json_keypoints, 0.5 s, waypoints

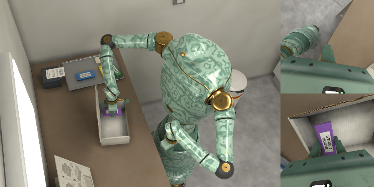R 418 -201 57, 1 0 -100, 44 90 0, 43. L 318 223 150, 1 9 -100, 100 0 1, 0. Base. Camera 936 701 1705, -36 -46 -81, -83 56 5
{"right": {"points": [417.5, -201.4, 177.3, 404.2, -229.6, 57.2, 432.3, -172.9, 57.4]}, "left": {"points": [317.0, 212.6, 270.0, 328.2, 223.3, 150.5, 308.2, 223.3, 150.3]}, "base": [0.0, 0.0, 0.000]}

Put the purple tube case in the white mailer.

{"right": {"points": [416.3, -201.7, 139.2, 404.9, -227.1, 19.0, 430.4, -175.7, 19.5]}, "left": {"points": [317.0, 212.6, 270.0, 328.1, 223.1, 150.6, 308.1, 223.1, 150.4]}, "base": [0.0, -0.1, 0.000]}
